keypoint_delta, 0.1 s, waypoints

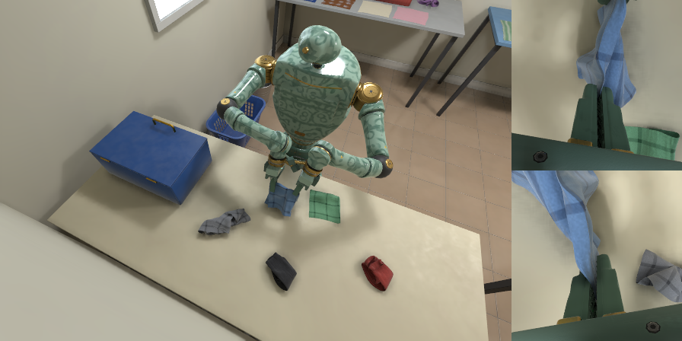R 84 856 489, -6 91 -42, -39 -41 -83, 3. L 175 835 461, -31 92 -23, 39 34 85, 3. Base. Camera 960, 1 83 56, 100 -1 0

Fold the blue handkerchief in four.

R511511522503502506499499499 L504515518506505513502504505 B500500500
